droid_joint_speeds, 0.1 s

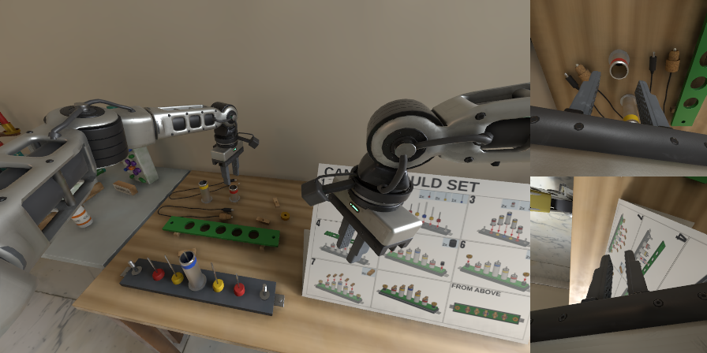R joints 120 24 -110 115 -67 73 -42, 347 -54 960, 0 0 -100, 82 58 0, 18. L joints 95 35 -105 57 -80 82 -74, 580 291 882, 0 0 -100, -100 9 0, 47. Torso joints 356. Base. Camera 124 27 1246, 78 25 -58, 30 -95 0

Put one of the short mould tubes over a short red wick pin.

[0.00, -0.01, 0.00, -0.01, 0.00, 0.00, 0.00, 0.84, -0.02, -0.01, 0.00, 0.00, 0.00, -0.02, 0.01, 0.57, 0.000, 0.000, 0.000, 0.00]
